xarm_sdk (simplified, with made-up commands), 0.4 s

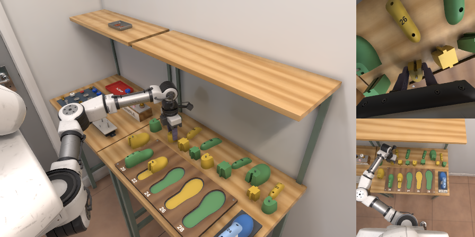R 755 187 36, 0 0 -100, -26 -97 0, 34. Base. Camera 228 -512 765, 51 63 -59, 75 -66 -6
arm.set_servo_cartesian([754.9, 187.0, 35.7, 179.9, -0.3, -14.8])
arm.set_gripper_position(267)
base.move(0.0, 0.0, 0.0)

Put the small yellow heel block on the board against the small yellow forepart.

arm.set_servo_cartesian([691.0, 163.2, 78.5, 180.0, -0.2, -11.4])
arm.set_gripper_position(221)
base.move(-0.1, 0.0, 0.0)
